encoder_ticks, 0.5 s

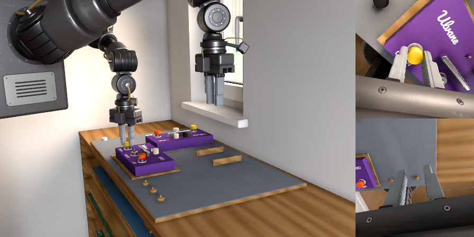R joints 128 51 -124 118 -77 19 -20, 450 -375 263, 0 0 -100, -13 -99 0, 28. L joints 95 3 -115 109 -65 -3 37, 421 45 73, 0 0 -100, 39 -92 0, 24. Torso joints 758. Base. Camera -218 -1070 420, 60 77 -21, 78 -62 -4
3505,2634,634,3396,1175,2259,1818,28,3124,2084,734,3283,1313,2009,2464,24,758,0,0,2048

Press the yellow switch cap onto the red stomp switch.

3505,2634,634,3396,1175,2259,1818,28,3124,2085,733,3282,1313,2009,2463,34,758,0,0,2048
